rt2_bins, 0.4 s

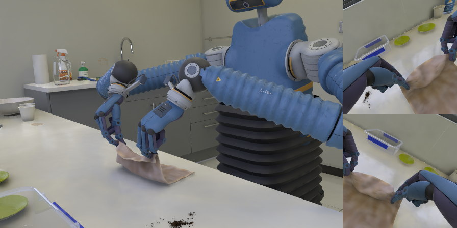R 715 -25 91, -7 35 -94, 100 1 -8, 0, tips 15 33 145, 15 50 141, 6 37 70, -9 36 57. L 714 143 91, -7 -34 -94, -100 0 8, 0, tips 16 -32 145, 15 -47 139, 7 -37 69, -9 -36 58. Camera 1171 830 344, -60 -78 -18, -79 61 -5

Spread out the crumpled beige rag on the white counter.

0 162 128 105 128 128 128 255 128 128 128 128 128 128 128 128 128 128 128 128 162 128 105 128 128 128 255 128 128 128 128 128 128 128 128 128 128 128 128
